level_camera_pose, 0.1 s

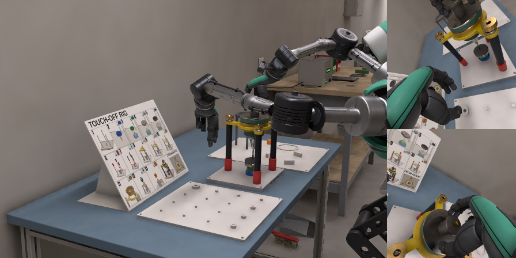R 219 337 1684, -2 100 8, -67 -7 74, 57, tips 15 11 124, 24 83 126, 7 83 126, -10 41 66, -21 40 59. L 61 415 1542, 0 100 0, -15 0 -99, 33, tips 15 -23 124, 24 -71 125, 6 -71 125, -10 -40 66, -21 -39 59. Base. Camera 587, 0 24 97, 100 -1 0
R555584671498600508433493574057t500500500i500500500m500500500r500500500l500500500 L515604636500600500485500401033t500500500i500500500m500500500r500500500l500500500 B500500500

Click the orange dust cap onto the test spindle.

R555583671i500501500l500500501 Ll500499499
